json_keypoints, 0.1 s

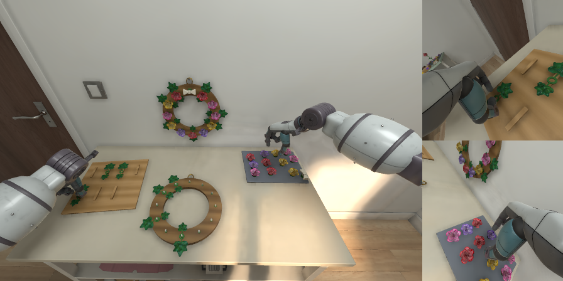R 820 -296 139, 1 1 -100, 87 50 1, 34, tips 21 20 153, 22 95 154, 8 54 93. L 635 570 35, -1 0 -100, -20 -98 0, 7, tips 24 -39 133, 26 -78 136, 9 -54 93. Base. Head 0 38. Camera 194 0 670, 79 0 -62, 0 -100 0
{"right": {"points": [819.2, -296.8, 258.5, 796.7, -309.7, 138.3, 843.5, -282.6, 138.8], "thumb": [21.5, 20.4, 153.5], "index": [21.8, 95.3, 154.4], "middle": [8.3, 54.4, 92.7]}, "left": {"points": [635.5, 570.4, 154.8, 631.9, 557.2, 34.9, 637.4, 583.4, 34.8], "thumb": [24.0, -38.7, 133.2], "index": [26.3, -77.9, 135.8], "middle": [8.8, -53.9, 92.9]}, "base": [0.0, 0.0, 0.000], "head": [0.000, 0.665]}

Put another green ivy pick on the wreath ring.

{"right": {"points": [819.2, -297.0, 258.2, 796.9, -309.7, 138.0, 843.3, -282.9, 138.5], "thumb": [21.2, 20.4, 153.5], "index": [21.7, 95.3, 154.4], "middle": [8.3, 55.1, 93.0]}, "left": {"points": [635.7, 569.3, 149.8, 631.9, 556.3, 29.8, 637.3, 582.4, 29.8], "thumb": [24.0, -39.1, 133.2], "index": [26.3, -77.6, 135.7], "middle": [8.8, -53.9, 92.6]}}
